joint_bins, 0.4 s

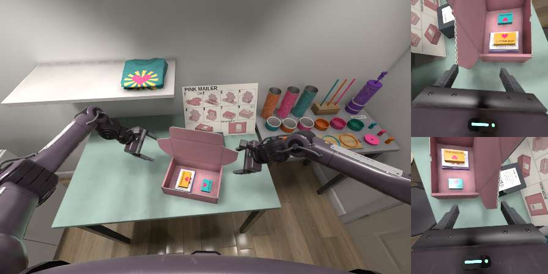R joints 51 53 -76 98 -42 -12 34, 513 -125 198, 30 46 -84, 95 -16 26, 90. L joints 50 37 -50 45 -72 7 -22, 581 249 172, 12 -60 -79, -95 16 -26, 90. Torso joints 930. Base. Camera 133 2 835, 62 1 -78, 2 -100 0

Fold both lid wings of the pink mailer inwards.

128 117 127 121 129 124 128 210 124 126 128 133 133 125 133 208 128 128 128 128
